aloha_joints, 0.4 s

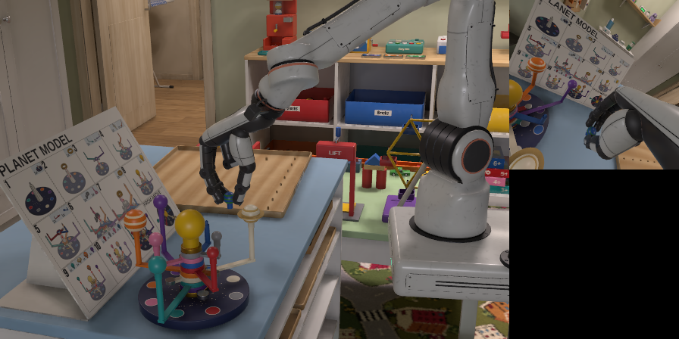R joints -33 -7 124 -57 57 65, 511 171 131, 0 -1 -100, 92 -40 0, 15, tips 21 47 177, 34 83 178, 9 85 178, -15 60 79, -31 59 72. Torso joints 358. Base. Camera 268 1311 590, 16 -93 -33, -99 -16 -2
[-0.573, -0.115, 2.159, -1.002, 1.001, 1.134, 0.11, 0.021, 0.047, 0.177, 0.034, 0.083, 0.178, 0.009, 0.085, 0.178, -0.015, 0.060, 0.079, -0.031, 0.059, 0.072, 0.358, 0.000, 0.000, 0.000]

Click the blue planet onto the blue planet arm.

[-0.642, -0.047, 2.024, -0.849, 0.880, 0.870, 0.01, 0.022, 0.064, 0.172, 0.032, 0.076, 0.176, 0.009, 0.077, 0.175, -0.015, 0.060, 0.080, -0.030, 0.059, 0.072, 0.358, 0.000, 0.000, 0.000]
